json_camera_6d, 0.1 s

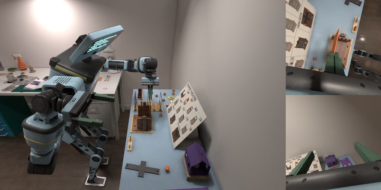R -124 51 512, 99 14 -8, -15 59 -79, 110. L 48 6 1006, 0 98 20, -100 -1 2, 1. Base. Camera 778, 0 -85 -53
{"right": {"position": [-0.124, 0.051, 0.512], "rotation": [0.070, -0.795, -0.603, -0.148, 0.590, -0.794], "gripper": 0.110}, "left": {"position": [0.048, 0.006, 1.006], "rotation": [-0.020, 0.199, -0.980, -1.000, -0.006, 0.019], "gripper": 0.001}, "base": [0.000, 0.000, 0.000]}

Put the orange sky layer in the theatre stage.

{"right": {"position": [-0.125, 0.052, 0.511], "rotation": [0.070, -0.794, -0.603, -0.148, 0.590, -0.794], "gripper": 0.110}, "left": {"position": [0.048, 0.008, 1.008], "rotation": [-0.020, 0.198, -0.980, -1.000, -0.006, 0.019], "gripper": 0.000}, "base": [0.000, 0.000, 0.000]}
